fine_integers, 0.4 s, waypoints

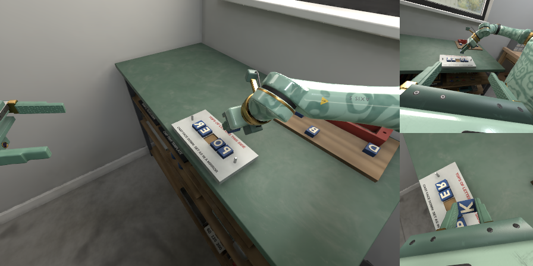R 542 -101 87, 54 19 -82, 34 -94 0, 39. L 399 275 213, 29 -93 -21, -95 -30 -2, 110. Base. Camera 172 0 433, 69 0 -72, -1 -100 0
54245,-10148,8661,-28570,-5061,-9082,3907,39925,27456,21339,15975,-11949,13139,11000,0,0,0

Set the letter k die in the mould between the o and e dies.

54489,-4533,6919,-27168,-8154,-8721,3409,39912,27442,21356,15970,-11951,13142,11000,-1,-8,2
